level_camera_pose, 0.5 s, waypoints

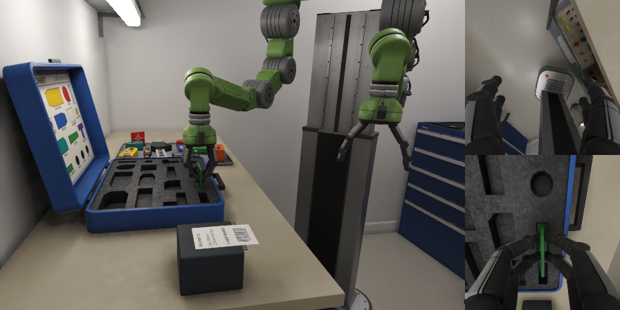R -86 294 866, 0 100 0, 97 0 23, 0, tips 18 -7 146, 18 8 146, -18 8 146, -18 -8 146. L 348 199 744, 0 100 0, -91 0 41, 126, tips 18 74 147, 18 -74 147, -18 -74 147, -18 74 147. Base. Camera 1225, 1 26 97, 100 -3 0
R479573467500600500597500523000t500500500i500500500m500500500r500500500 L587550436500600500409500541126t500500500i500500500m500500500r500500500 B500500500

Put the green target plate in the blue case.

R479576467500600500597500523000t500511495i500485493m500484493r500516493
